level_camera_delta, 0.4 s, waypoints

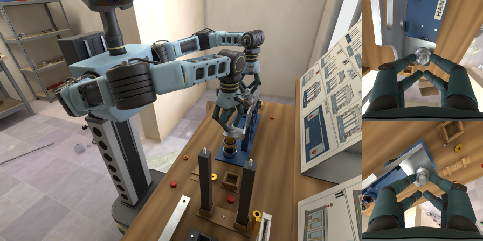R 128 398 562, 0 100 0, -85 0 -53, 24, tips 19 -20 131, 19 20 131, -19 8 128, -19 -8 128. L 277 398 832, 0 100 0, -97 0 24, 24, tips 19 20 130, 19 -20 131, -19 -7 127, -19 9 128. Base. Camera 543, -5 55 83, 100 10 0

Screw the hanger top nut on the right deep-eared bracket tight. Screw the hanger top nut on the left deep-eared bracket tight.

R490500486500395500505t500498500i500502500m500512502r500488502 L484500496500393500504t500501501i500498500m500487503r500511503 B500501500
